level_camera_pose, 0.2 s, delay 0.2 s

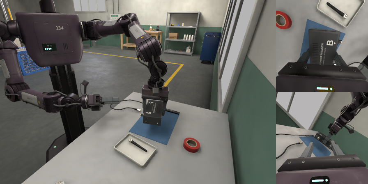R -95 336 588, 99 1 11, 9 -61 -78, 60. L 78 369 552, 0 100 3, -98 0 21, 75. Camera 457, 1 44 90, 100 -1 0
R476584397599501511509439422060 L520592388500600503402500521075

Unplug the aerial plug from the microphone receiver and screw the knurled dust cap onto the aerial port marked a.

R476584397599501511509438422060 L527599388502600504411500546065
